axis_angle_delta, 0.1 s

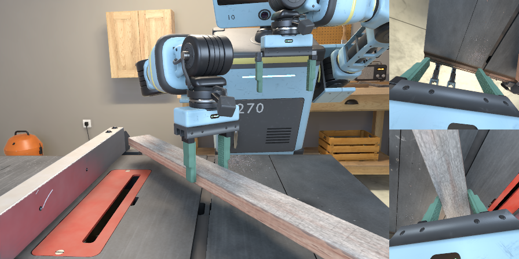R 659 -219 1032, 0 -2 -100, 53 -85 1, 60. L 432 -21 1161, 0 0 -100, 0 -100 0, 110. Camera 1226 -233 1237, -98 -1 -22, -1 100 -3

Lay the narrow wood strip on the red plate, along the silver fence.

right position: -0.3 -3.9 0.2; rotation: 0.00 0.00 -1.00 8.5; gripper: 4.5
left position: 0.0 0.0 0.0
